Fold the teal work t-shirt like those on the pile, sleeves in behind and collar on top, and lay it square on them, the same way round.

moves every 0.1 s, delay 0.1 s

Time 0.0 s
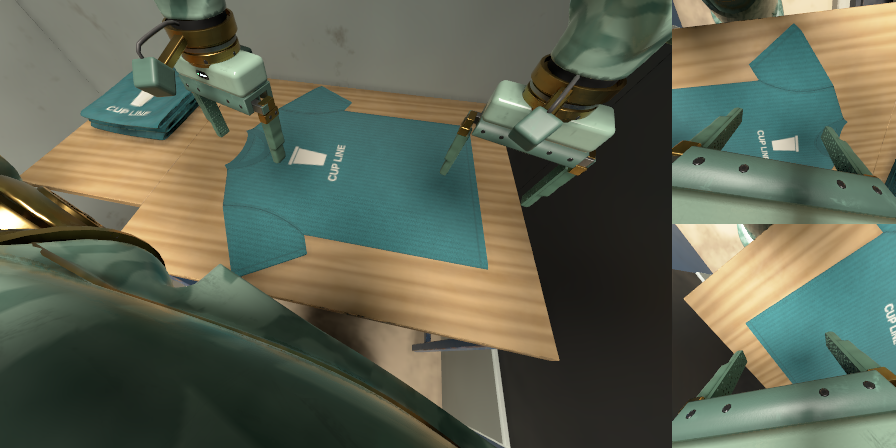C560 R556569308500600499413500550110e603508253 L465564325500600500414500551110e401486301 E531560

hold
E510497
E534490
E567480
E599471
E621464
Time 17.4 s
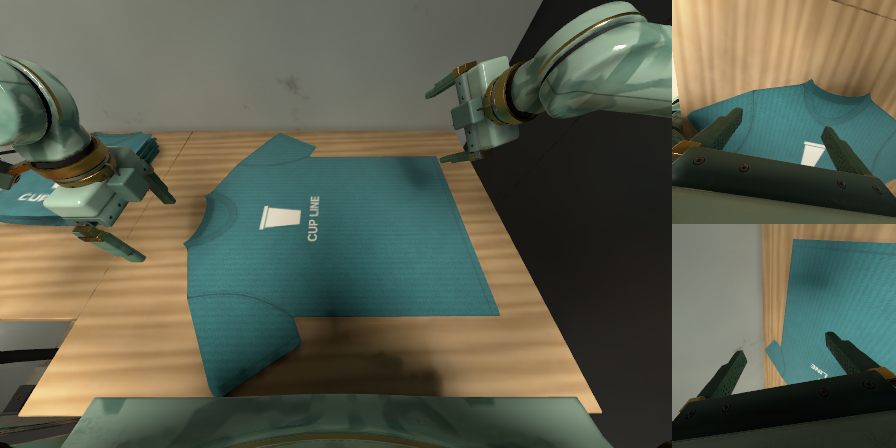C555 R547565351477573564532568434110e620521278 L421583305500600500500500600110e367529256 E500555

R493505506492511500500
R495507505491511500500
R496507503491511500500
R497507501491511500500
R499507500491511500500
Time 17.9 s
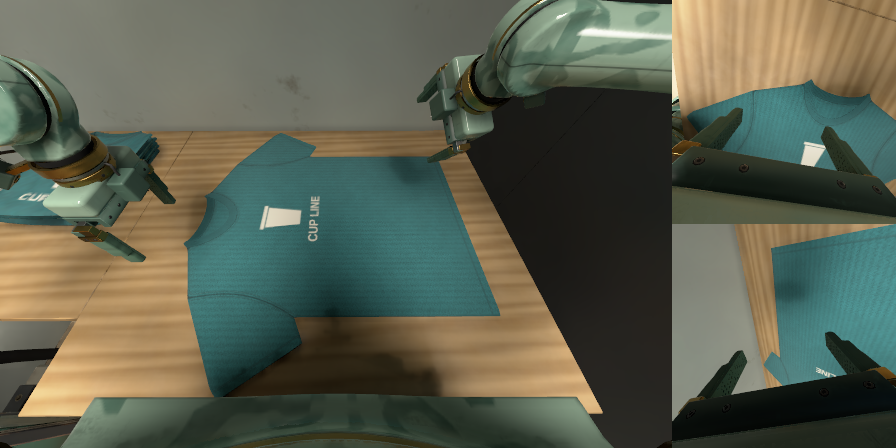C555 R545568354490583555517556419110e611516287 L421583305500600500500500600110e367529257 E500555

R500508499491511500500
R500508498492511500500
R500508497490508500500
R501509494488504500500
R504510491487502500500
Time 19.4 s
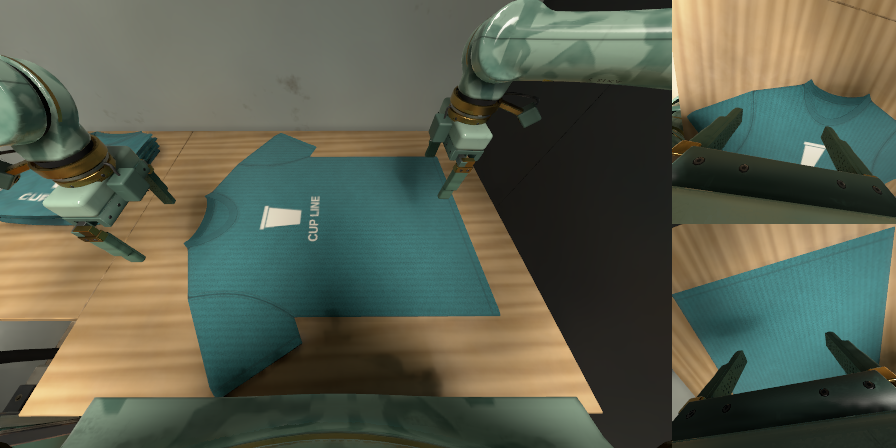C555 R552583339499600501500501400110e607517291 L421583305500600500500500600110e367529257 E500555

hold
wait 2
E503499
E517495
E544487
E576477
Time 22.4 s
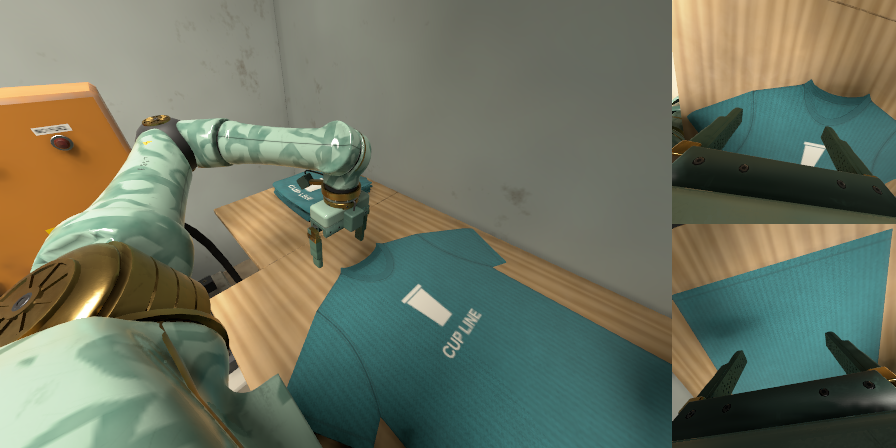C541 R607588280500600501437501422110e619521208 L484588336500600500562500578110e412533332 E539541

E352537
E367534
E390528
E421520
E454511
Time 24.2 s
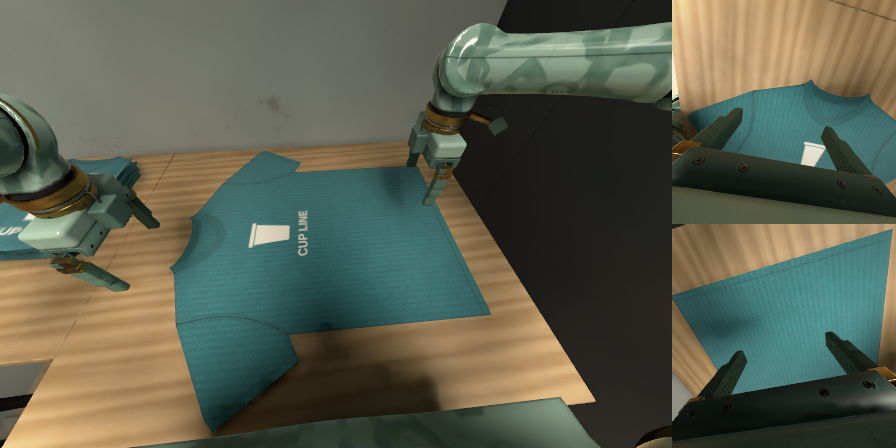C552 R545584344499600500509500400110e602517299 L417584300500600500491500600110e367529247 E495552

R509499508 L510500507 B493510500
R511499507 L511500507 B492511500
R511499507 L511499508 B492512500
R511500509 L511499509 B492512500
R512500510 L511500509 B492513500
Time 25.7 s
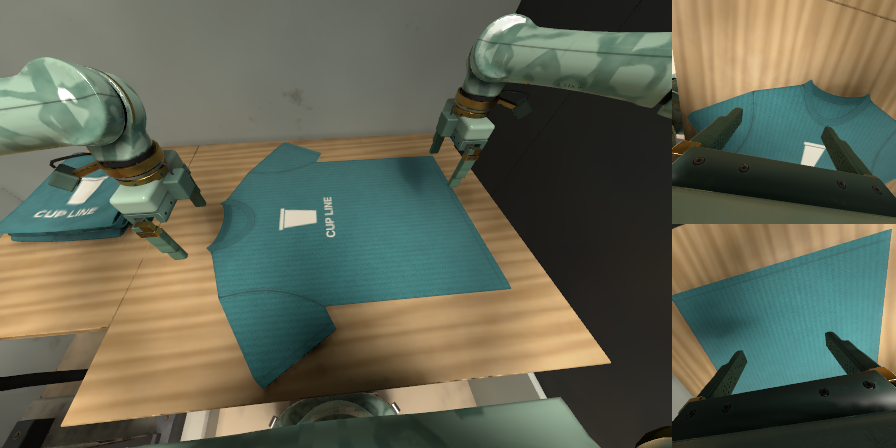C552 R562584358499600500509500400110e604522298 L434584313500600500491500600110e378525268 E495552

R503500503 L503500503 B498504500
hold
hold
hold
hold
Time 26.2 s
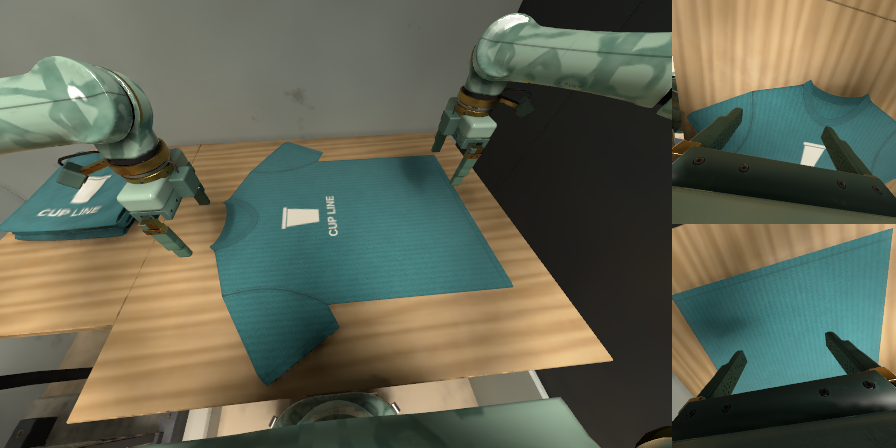C552 R563584359499600500509500400110e604522298 L435584314500600500491500600110e378525269 E495552

hold
R505500495500500500460 L500500499500500500460
R510502489500500500460 L501502499500500500460
R515504483500500500466 L501504499500500500460
R520506478 L501506499500500500478
R523510474 L501510499
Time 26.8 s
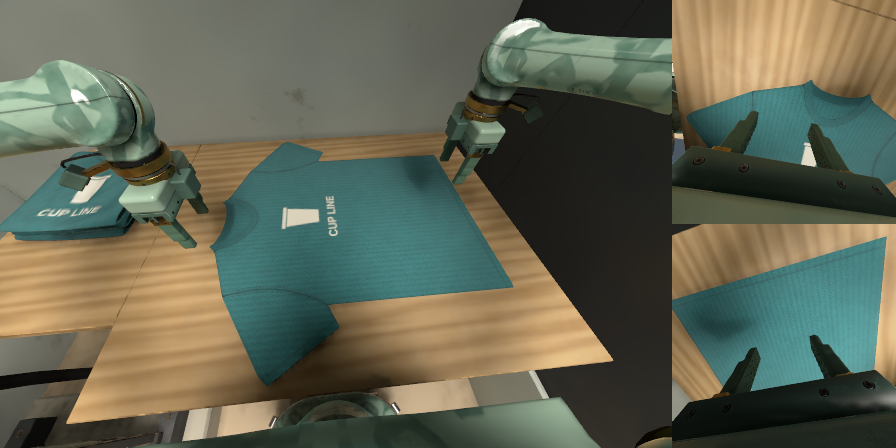C552 R567585354499600500509501400065e609523295 L435585314500600500491500600069e379525269 E495552

R524514473 L501514498
R524517473 L501517498
R522518474 L501518498
R520520476499500499500 L502519498
R518521477 L502521498
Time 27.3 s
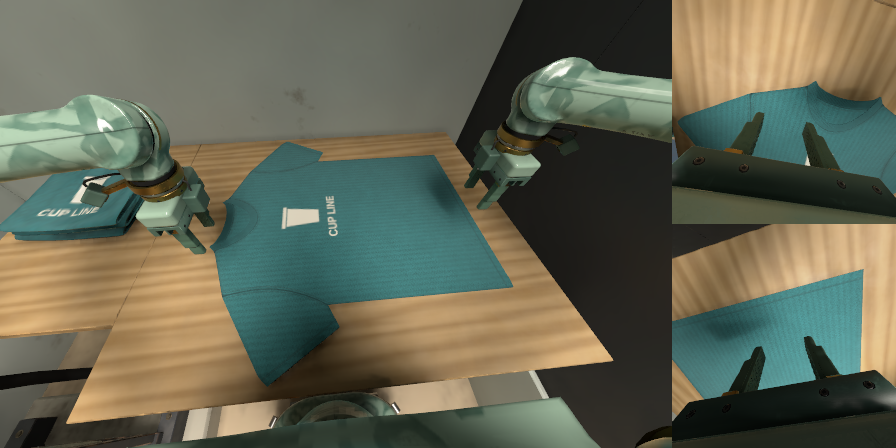C552 R580593340499600501509501400055e623528282 L436594313500600499491501600055e378529270 E495552

R516524479 L501524498
R514526481 L501526498501500500500
R512527484 L501527498
R510526487 L501526497
R506521490 L501520498
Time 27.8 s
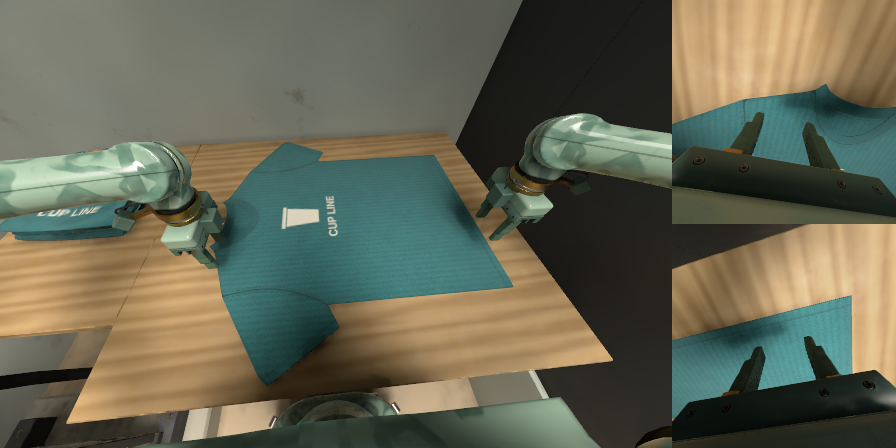C552 R589609329500600500509500400055e630536271 L437609312500600500491500600055e379538271 E495552

R504514493 L501514499
R502506497 L500507499
R501502499
hold
hold
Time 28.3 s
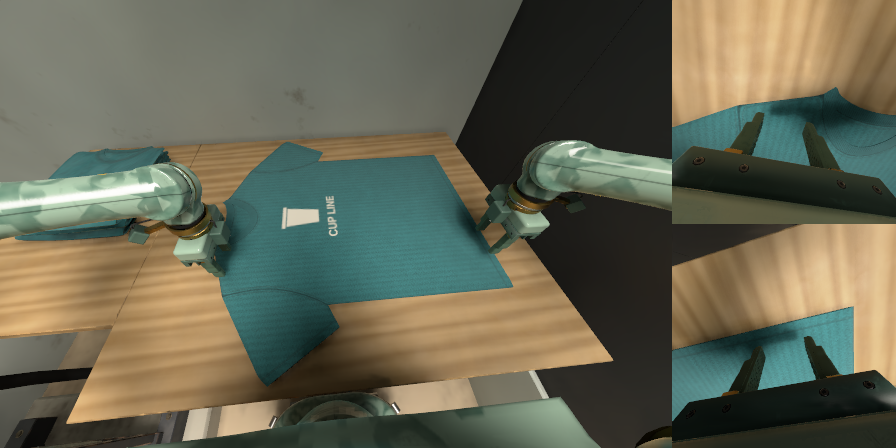C552 R590614327500600500509500400055e631537270 L437614312500600500491500600055e379541272 E495552

hold
hold
R499499499
R499498499
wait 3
R500501500 L500501500
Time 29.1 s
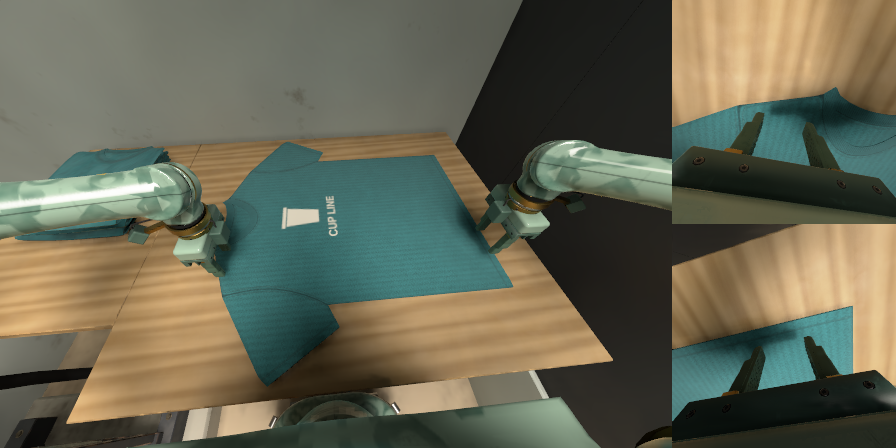C552 R590614327500600500509500400055e631537270 L437614312500600500491500600055e379540272 E495552

R500503500 L501503500
R500505499 L501505499
R501507499e499498502 L501507499
R501508500 L501508499
R500508500 L501509500
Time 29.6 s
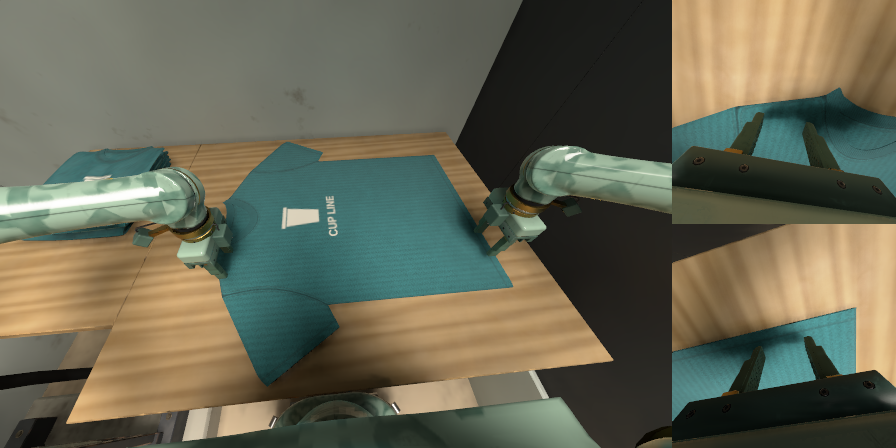C552 R590617327500600500509500400055e630537271 L438617312501600500491500600055e380542272 E495552

R499508499 L501509500
R500507499 L502507499
R500506500 L501505500
R500504500 L500503500
L500502499
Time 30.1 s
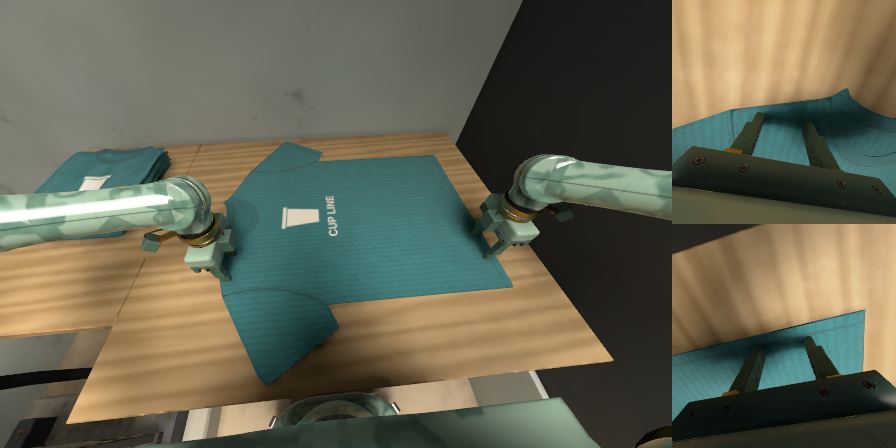C552 R590621327500600500509500400055e630538272 L438621312501600500491500600055e381544273 E495552

L500501499
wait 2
R500501500 L500503499
R500502500 L500504500
R500502500
L500504499
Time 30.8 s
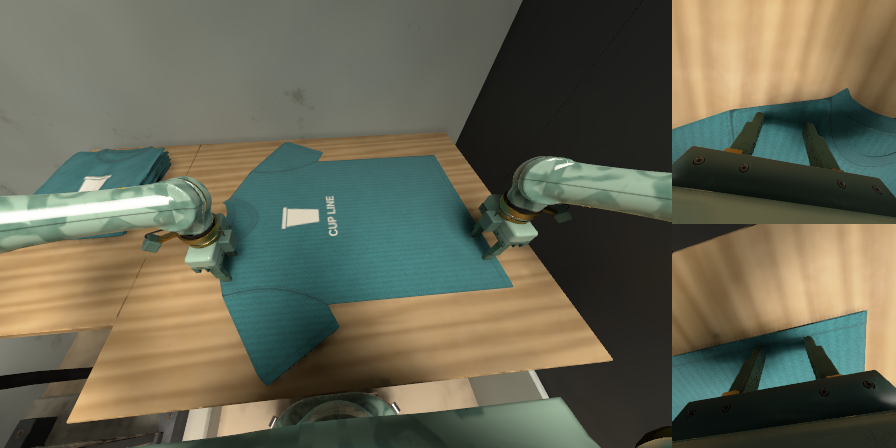C552 R590621327500600500509500400055e630538273 L438621312501600500491500600055e381544273 E495552

hold
hold
R500501500500500500490 L500503499500500501490
R500502500500500500490 L500502499500500501490
R500501500500500500490 L499502500500500500490
R500501500501500500490 L499502500500500500490
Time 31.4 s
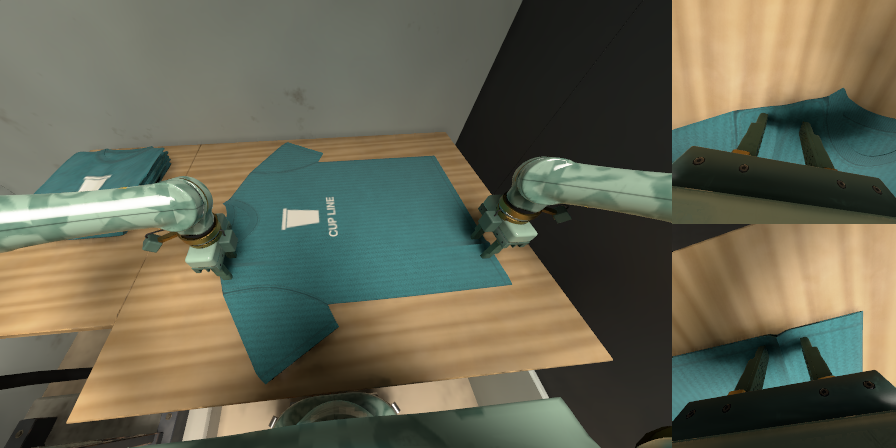C552 R590622327500600500509500400035e630538273 L438621312500600501491499600036e381544273 E495552

R500502500501500500490 L499502500500500500490
R500501500500500500490 L500502500500500500490
R500501500500500500490 L500502499499500500490
R500502500500500500490 L499502499499500500490
R500501499500500500492 L499502499500500500492
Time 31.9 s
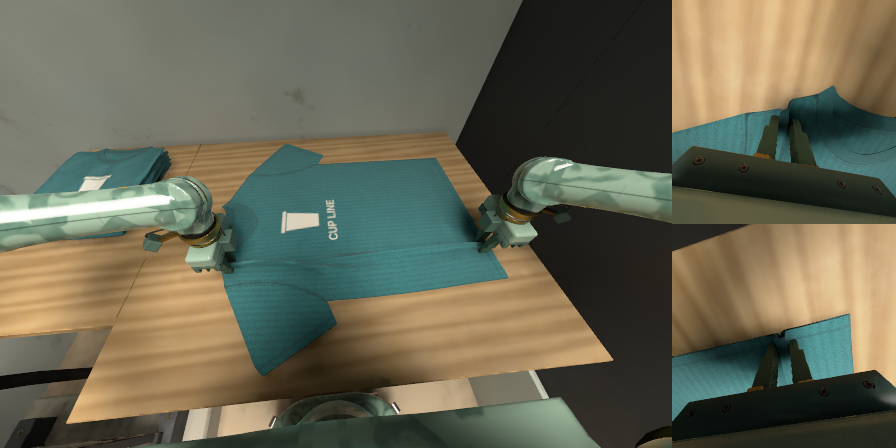C552 R590622327500600500509500400016e630538272 L438621312500600500491500600016e381544273 E495552

R500501499500500500492 L499502499500500500492
hold
R501502500500500500495
hold
hold
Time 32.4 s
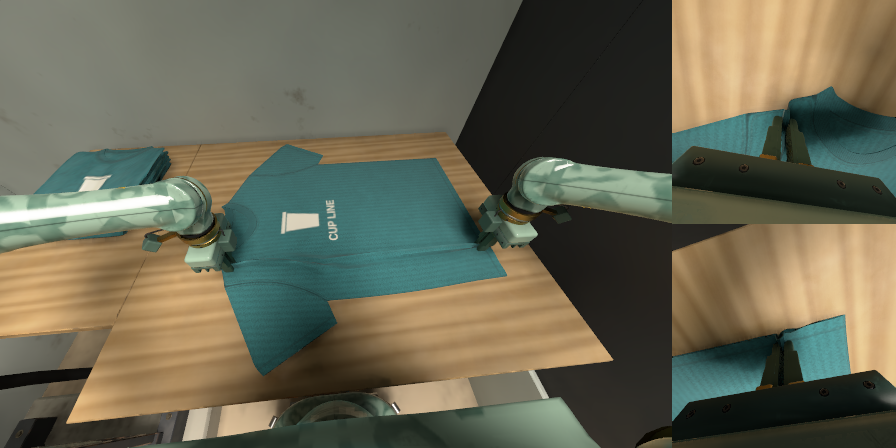C552 R590622327500600500509500400003e630538272 L438621312501600500491500600009e381544273 E495552

hold
R501497500 L499498500
R501492501 L499493502
R500486502 L499487504500500501495
R500481503 L498481505
R501477505 L498477506500500500500
R500476506 L499475509
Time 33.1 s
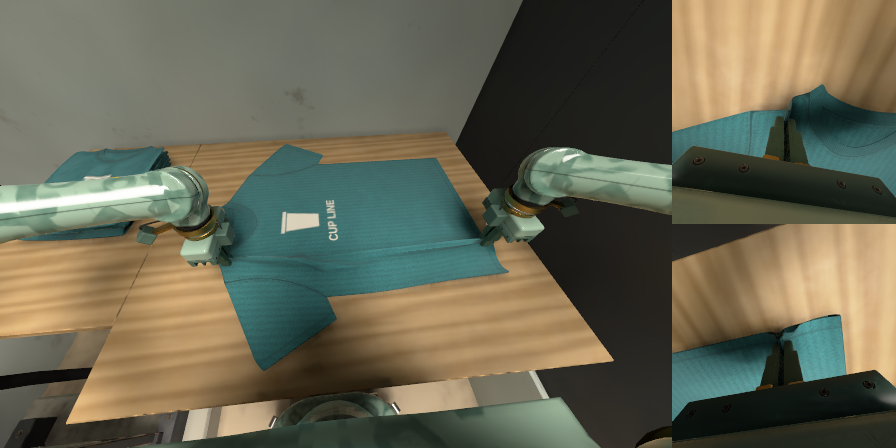C552 R590615328500600500509500400003e630536271 L438614314500600500491500600004e380540273 E495552

R500476508 L499476512
R499476511 L499477513
R499476514 L499477515
R499477516 L498477516
R499478517 L498478517
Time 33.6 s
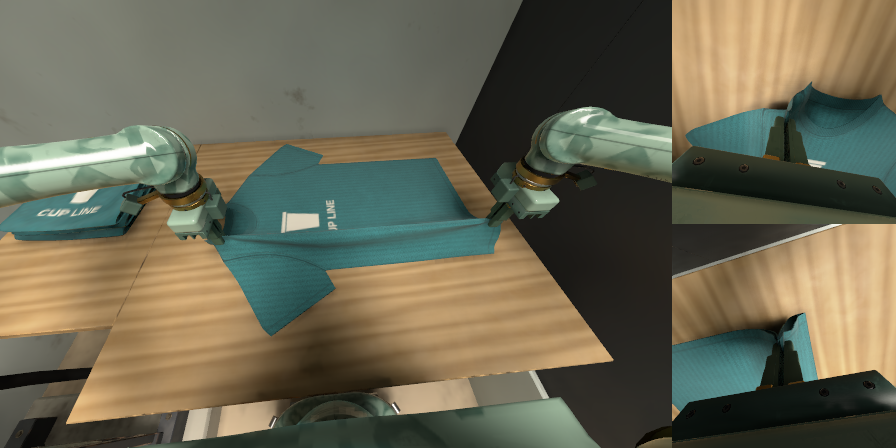C552 R590602334500600500509500400003e629533274 L437601321500600500491500600004e383534275 E495552

R498478518 L498478517
R498478519e490487513 L499478518
R499478519 L499478518
R499478518 L498478517
R498478517 L498478517
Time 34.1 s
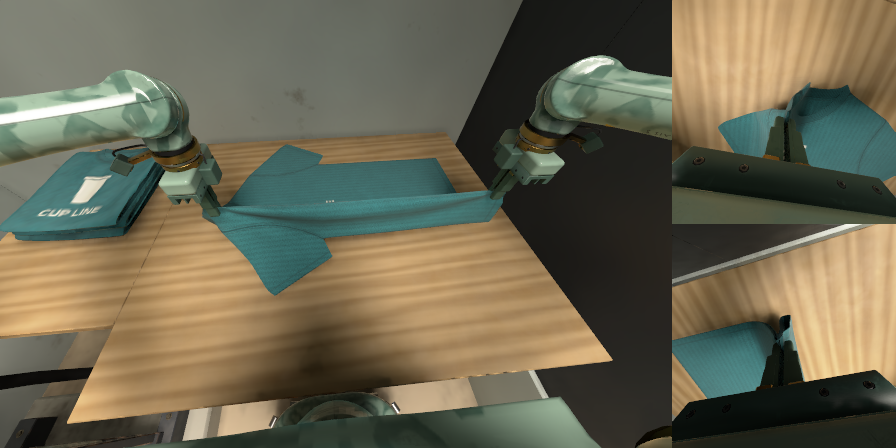C552 R589590345500600500509500400003e623527282 L436590331500600500491500600004e387528279 E495552

R499478517 L498478517
R499478517 L499478517
R499478517 L499478517
R499479517 L498478517
R499479517 L498478517
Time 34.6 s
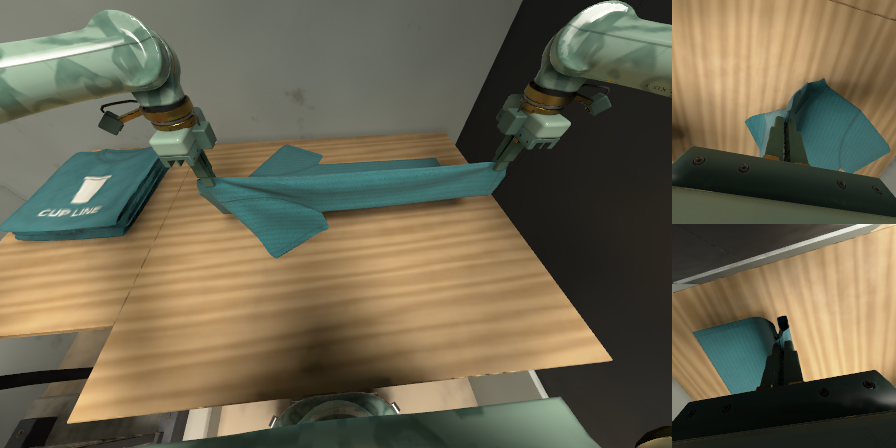C552 R588578355500600500509500400003e616522288 L435578341500600500491500600004e393523283 E495552

R499478517 L498478517
R498478517 L498479517
R498479517 L499480517
R499481515 L499481516
R499484513 L499483514
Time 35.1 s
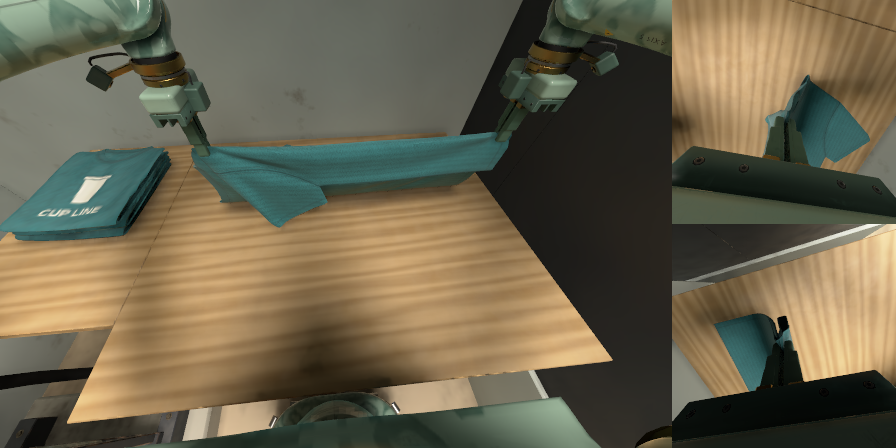C552 R587568363500600500509500400003e609519294 L435567350500600500491500600004e399519287 E495552

R500487510 L499487510
R500491507 L499491506
L499495502
R500498500
R500499499
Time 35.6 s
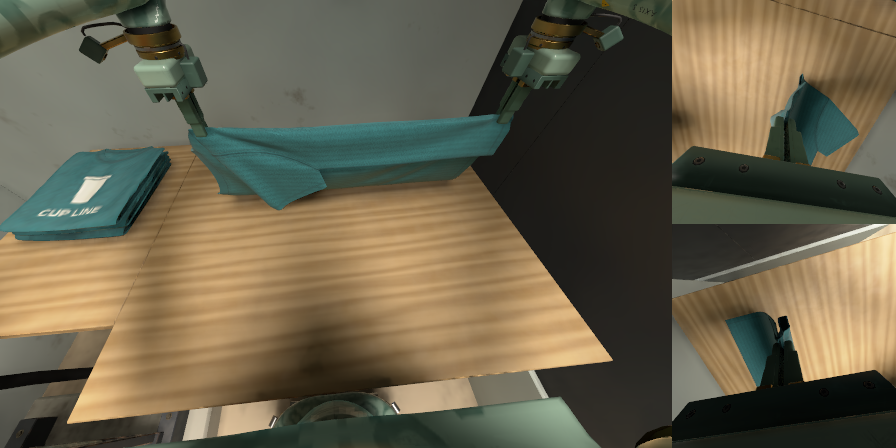C552 R587562369500600500509500400003e602517298 L434562355500600500491500600004e405517289 E495552

L500499500
hold
hold
hold
hold
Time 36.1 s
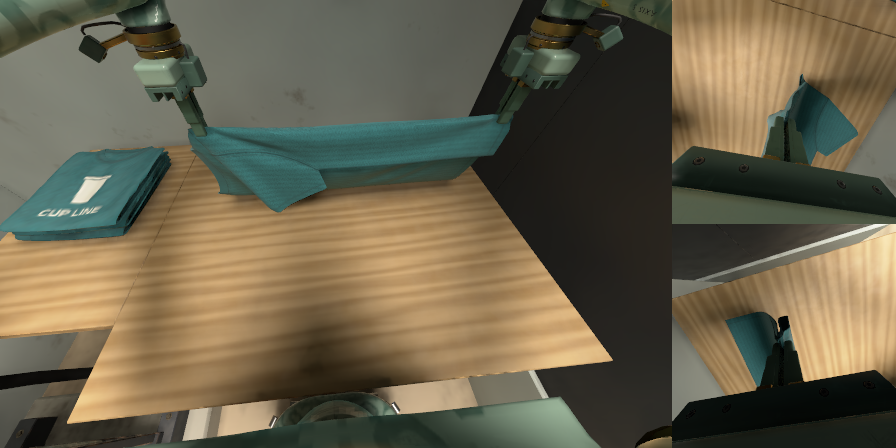C552 R587562369500600500509500400003e602517298 L434561355500600500491500600004e405517290 E495552

L500499498
hold
hold
hold
hold
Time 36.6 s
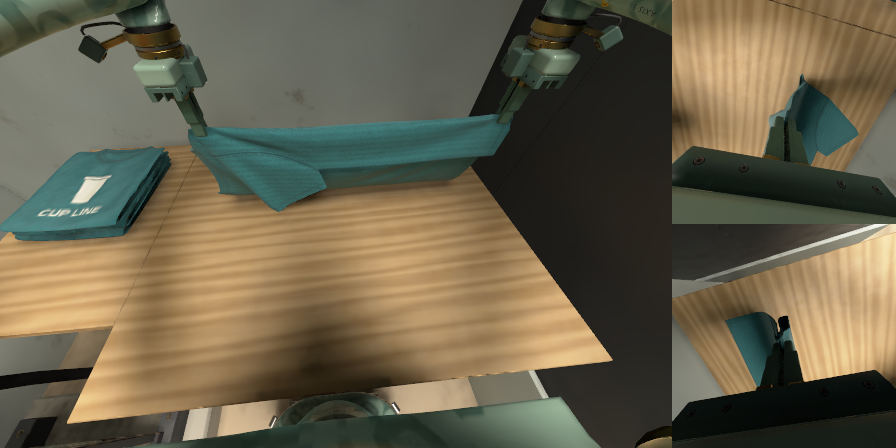C552 R587562369500600500509500400003e602517298 L434561355500600500491500600004e405517289 E495552

hold
hold
hold
hold
hold
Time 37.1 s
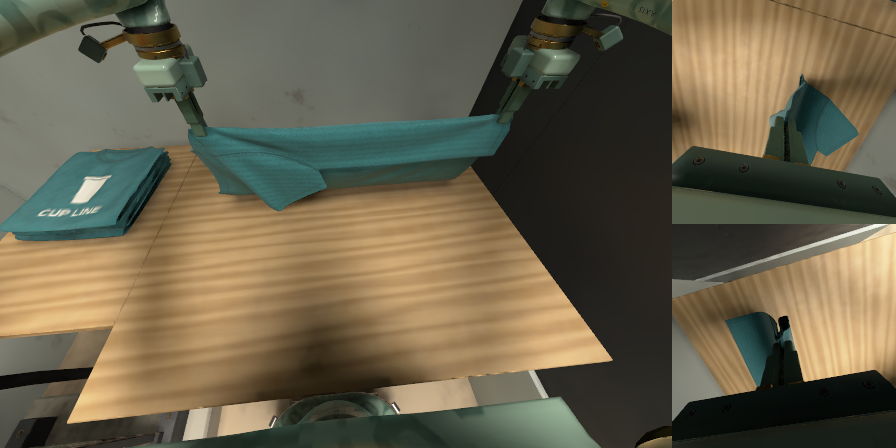C552 R587562369500600500509500400003e602517298 L434561355500600500491500600004e405517289 E495552

hold
hold
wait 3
R501501496 L500501496
R501503493 L500503493
R501506489 L500506489e490497493
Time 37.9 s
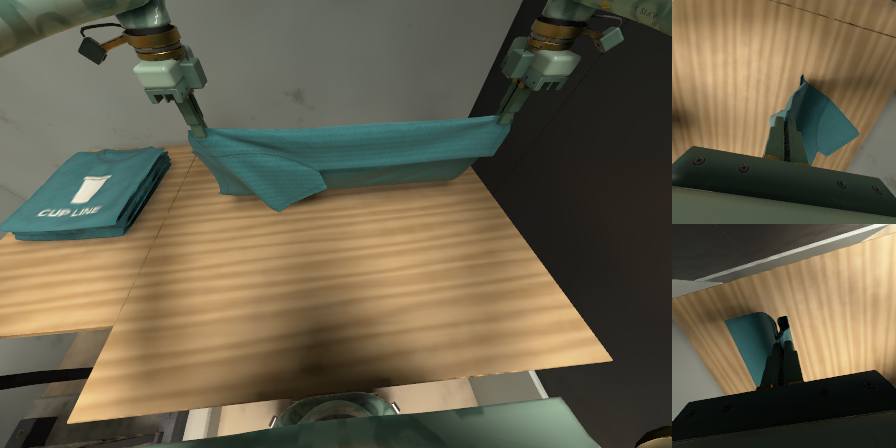C552 R587563368500600500509500400003e603517297 L434562354500600500491500600004e404517289 E495552

R501508485 L501508485e487499492
R501510482e517500487 L501510482e484504491
R501512481 L501512480e484505491
R502512480 L502512480e485504490
R502512479 L502513480e486503490
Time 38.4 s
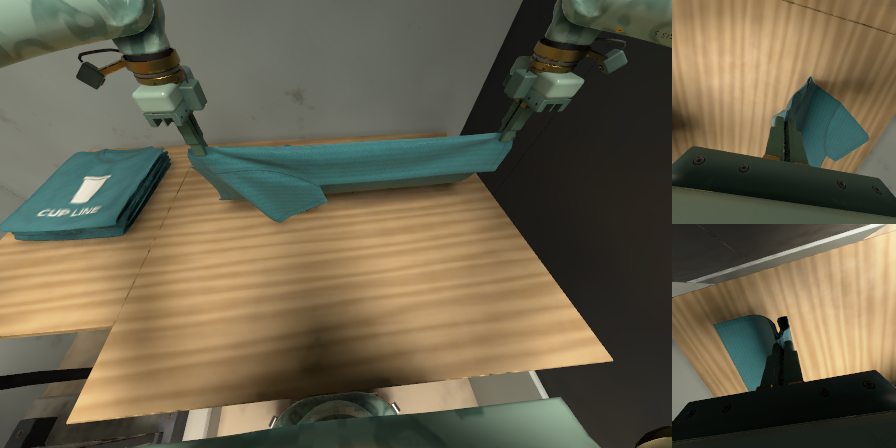C552 R588568359500600500509500400003e611517291 L435568345500600501491499600004e397518285 E495552

R502512479 L502513480e487504491
R502512480 L501513479
R502512480 L501512479
R502513480 L501512480
R502514480 L501513481
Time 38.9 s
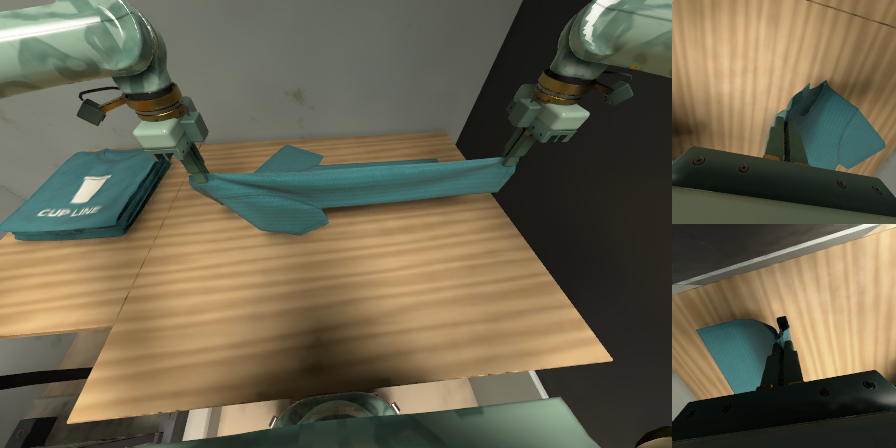C552 R589576347500600501509501400003e622522282 L436576334500600501491499600004e388521279 E495552

R501514481 L502514481
R501514482 L502515482
R502515482 L501515482
R502515482 L501515482
R502515482 L501516482
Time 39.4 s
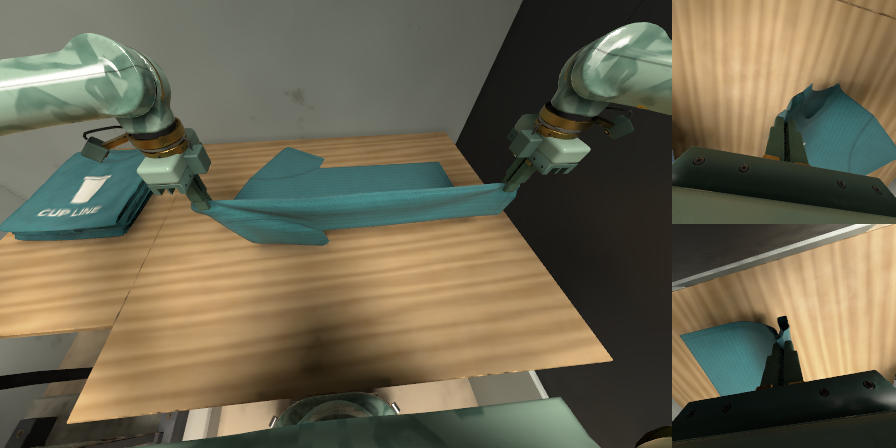C552 R590585337500600500509500400003e628527275 L437584324500600500491499600004e383525275 E495552

R501516483 L501516482
R501517483 L501516483
R501516483 L501516483
R502516483 L501516483
R502517483 L501517483
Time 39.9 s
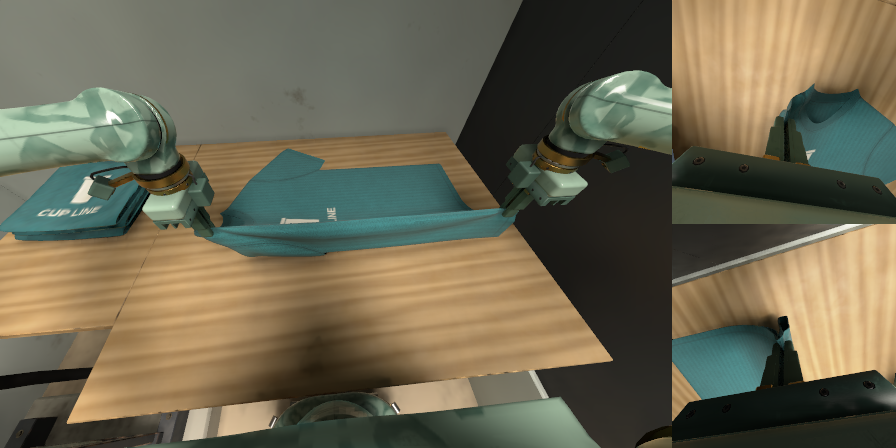C552 R591594328500600500509500400003e632531268 L437593314500600500491500600004e380529271 E495552

R501517484 L502517484
R501516484 L502517484
R502517483 L501517483
R502517483 L501516482
R501516483 L501516483
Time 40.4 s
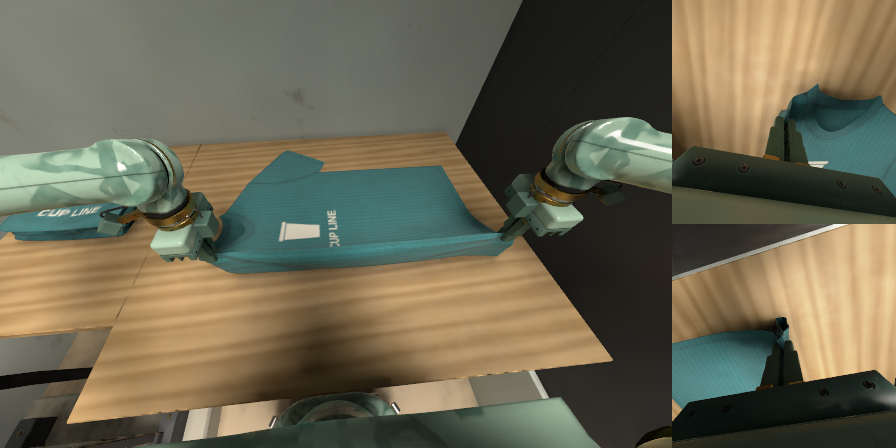C552 R591604319500600500509500400003e635536262 L438603306500600500491500600004e377534269 E495552

R501516483 L501516483
R501516483 L501516483
R502516483 L501516482
R502516483 L501516483
R501514484 L501515484
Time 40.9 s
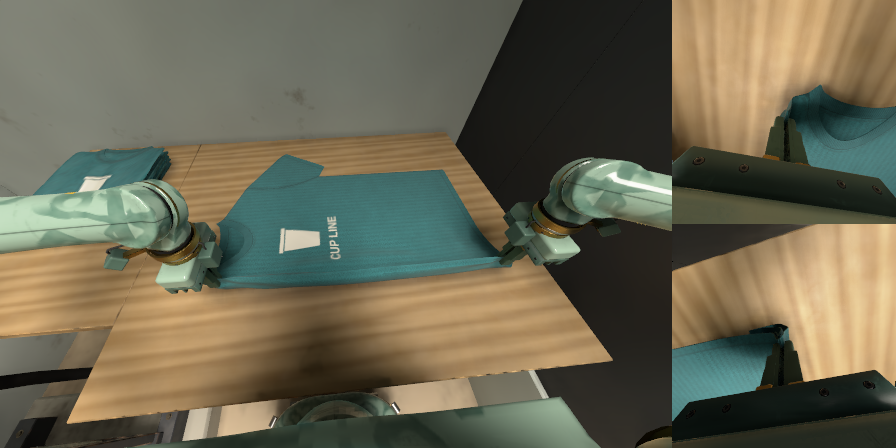C552 R592613310500600500509500400003e637539255 L439612296500600500491500600004e375540266 E495552

R501512487 L501512486
R501509490 L501509490
R501506493500500499500 L501506493
R500503496 L500503496
hold
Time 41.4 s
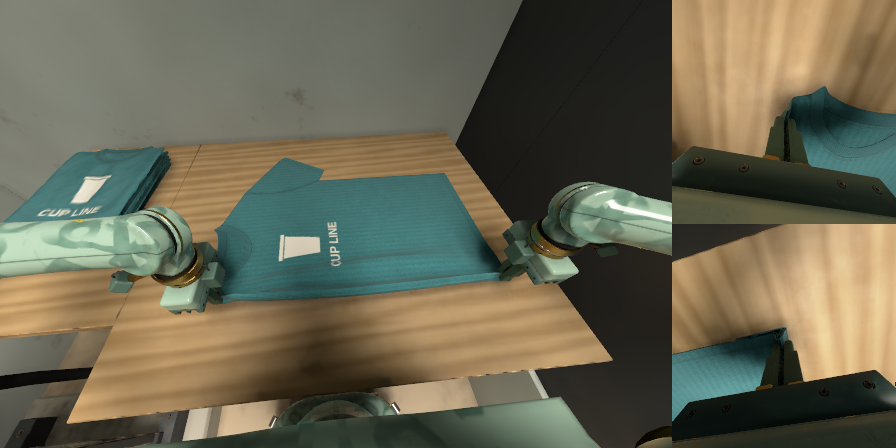C552 R593618305500600500509500400003e637540253 L440617292500600500491500600004e375542265 E495552

hold
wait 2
R501499496500500501540 L500499496500500500540
R501498492500500500540 L501498492500500500540
R501497490500500500540 L501497490500500500540
R501497491500500500513 L500496491
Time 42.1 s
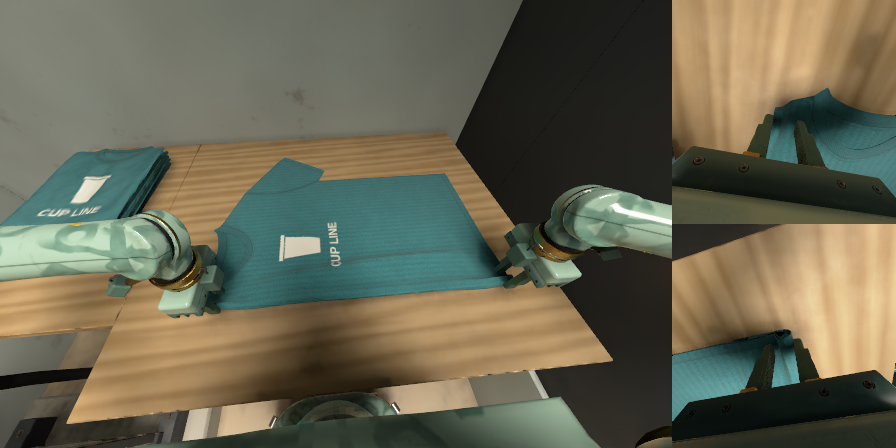C552 R593617303500600500509500400042e638540251 L440617290500600500491500600044e374542264 E495552

R501495492 L500494493
R500491494 L501491495
R500486497 L501487497
R500482500 L500483499
R499479503 L500479503
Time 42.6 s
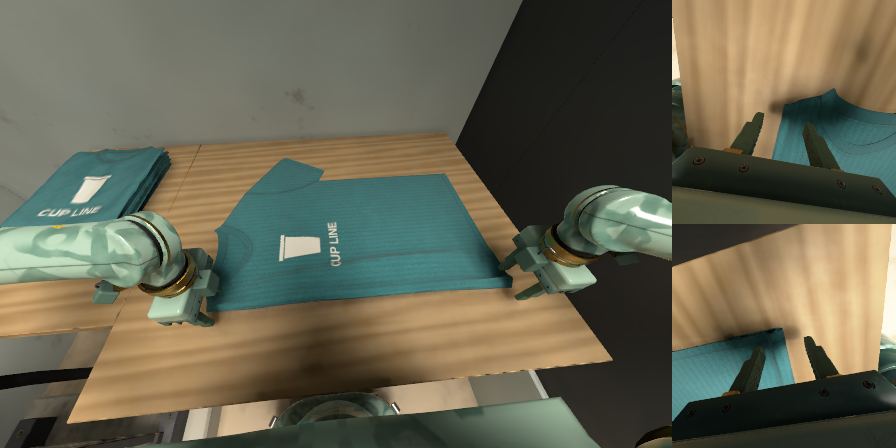C552 R593612300500600500509500400055e639540246 L440612287500600500491500600055e373539263 E495552

R499479506 L500479506
R500487505 L500487505
hold
L500499500
hold
